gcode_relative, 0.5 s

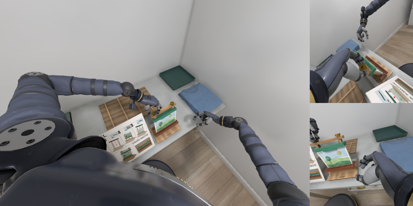R 498 -124 944, -44 62 -65, 82 58 0, 25, tips 16 27 124, 23 68 126, 7 67 125, -10 40 66, -22 39 60. L 403 150 1039, -12 -18 -98, -55 83 -9, 19, tips 16 -30 124, 24 -63 125, 7 -64 125, -10 -43 56, -22 -42 51. Base. Head 22 55. Camera 117 27 1587, 53 22 -82, 38 -93 0

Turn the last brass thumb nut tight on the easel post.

T1 G91 G1 X0.0 Y0.0 Z0.0 A0.0 B0.0 C0.0 S25.3
T2 G91 G1 X-1.1 Y0.0 Z-0.7 A2.3 B2.5 C14.6 S30.6
T2 M100 (thumb) -0.2 27.4 7.0
T2 M100 (index) 1.8 -16.6 3.1
T2 M100 (middle) 0.7 -17.6 4.4
T2 M100 (ring) 0.1 0.6 1.1
